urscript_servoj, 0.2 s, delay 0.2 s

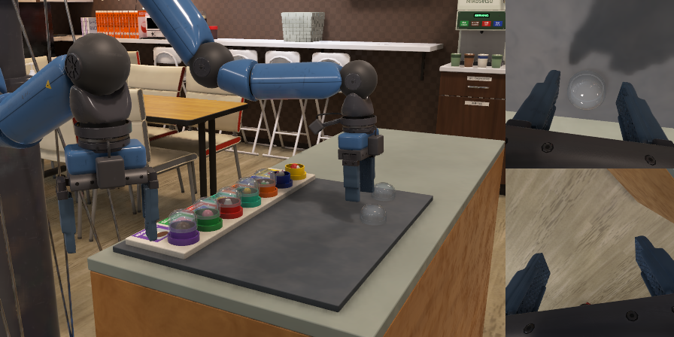R joints 5 16 99 0 -115 29, 515 -251 940, 0 0 -100, 56 83 0, 94. L joints 10 31 62 1 -89 -9, 629 304 871, 7 -1 -100, -1 100 -1, 63. Torso joints 737. Base. Camera 1062 -728 1226, -54 80 -27, 83 56 -1
servoj([0.0816, 0.2746, 1.7348, 0.0007, -2.0129, 0.5116]) # right
rq_move(0) # right
servoj([0.1684, 0.5488, 1.0846, 0.0196, -1.5616, -0.1616]) # left
rq_move(85) # left
set_torso([0.737])
set_base([0.000, 0.000, 0.0000])

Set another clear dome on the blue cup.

servoj([0.0819, 0.2738, 1.7368, 0.0011, -2.0141, 0.5115]) # right
servoj([0.1614, 0.6765, 0.8446, 0.0193, -1.4490, -0.1568]) # left
